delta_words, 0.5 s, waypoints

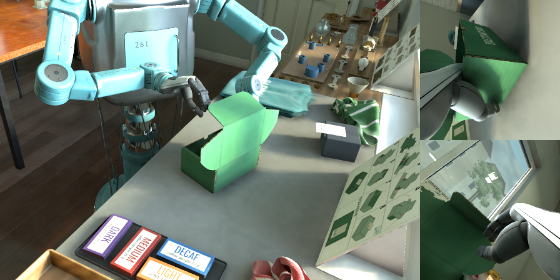R 18 491 889, 57 56 -60, 40 -83 -40, 20, tips 15 29 124, 21 64 125, 4 64 126. L 168 666 927, 41 84 -36, 63 2 77, 5, tips 13 -36 124, 21 -55 124, 4 -56 125. Base. Camera 688, 4 55 83, 100 -8 0

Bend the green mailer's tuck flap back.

R near 1 tipaway 0 close 1t500499500i500500500m500499500 L right 1 down 3 tipaway 0 close 4t502486495i500505498m501509496 B500500500
